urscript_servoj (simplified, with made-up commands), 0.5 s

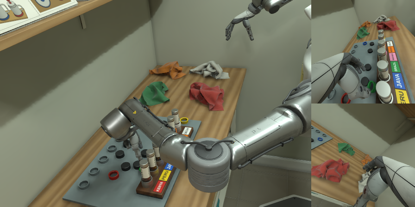R joints 22 138 -15 137 103 -37 48, 471 -399 1102, 0 0 -100, 100 0 0, 104, tips 9 -10 133, 25 112 135, 7 113 135, -11 113 131. L joints 54 78 -46 94 113 -67 -22, 625 392 908, -20 -10 -97, -64 76 6, 54, tips 13 -16 134, 26 -86 136, 6 -86 135, -11 -44 72. Torso joints 621. Base. Camera 64 1085 1602, 48 -73 -49, -86 -49 -12
right: servoj([0.3849, 2.4010, -0.2576, 2.3922, 1.8018, -0.6541, 0.8315])
right: rq_move(0)
right: set_thumb([0.009, -0.010, 0.133])
right: set_index([0.025, 0.112, 0.135])
right: set_middle([0.007, 0.113, 0.135])
right: set_ring([-0.011, 0.113, 0.131])
left: servoj([0.9428, 1.3528, -0.8058, 1.6337, 1.9736, -1.1776, -0.3848])
left: rq_move(122)
left: set_thumb([0.013, -0.016, 0.134])
left: set_index([0.026, -0.086, 0.136])
left: set_middle([0.006, -0.086, 0.135])
left: set_ring([-0.011, -0.044, 0.072])
set_torso([0.621])
set_base([0.000, 0.000, 0.0000])

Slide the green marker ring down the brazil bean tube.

right: servoj([0.3856, 2.4012, -0.2579, 2.3923, 1.8029, -0.6547, 0.8306])
left: servoj([1.0085, 1.1423, -0.8002, 1.2562, 2.1154, -1.5588, -0.7483])
left: rq_move(121)
left: set_thumb([0.012, -0.016, 0.134])
left: set_index([0.025, -0.086, 0.136])
set_base([0.000, 0.000, -0.0003])
